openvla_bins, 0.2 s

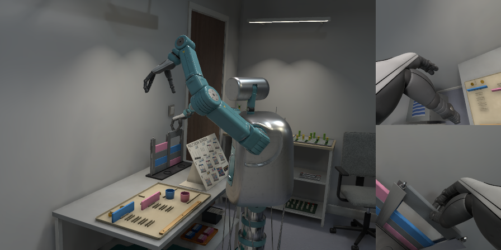R -88 40 2378, -17 97 18, -90 -23 37, 4, tips 17 38 123, 21 58 124, 4 56 121. L -122 -154 1472, -3 98 18, 100 4 -6, 96, tips 15 12 123, 21 -106 124, 4 -106 125. Base. Camera 750, 4 -98 -18

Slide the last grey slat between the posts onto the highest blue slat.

127 147 132 128 128 128 0 128 128 128 128 128 128 128 128 128 128 128 128 128 128 128 255 128 128 128 128 128 128 128 128 128 128 128 128
